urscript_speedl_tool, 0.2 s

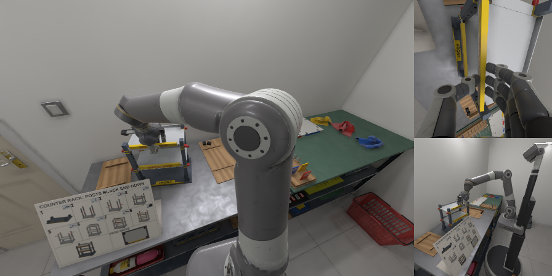R -247 464 521, -5 90 44, -8 -44 89, 7, tips 0 -17 175, 30 12 178, 0 13 178, -30 14 178. Base. Camera 805, 0 64 77, 100 0 0

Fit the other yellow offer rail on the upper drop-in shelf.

speedl(in_tool([0.002, -0.016, 0.003, 0.54, 0.01, 0.01]), a=5)
rq_move(255)
set_thumb([0.000, 0.000, 0.000])
set_index([0.000, 0.000, 0.000])
set_middle([0.000, 0.000, 0.000])
set_ring([0.000, 0.000, 0.000])
set_base([0.000, 0.000, 0.00])
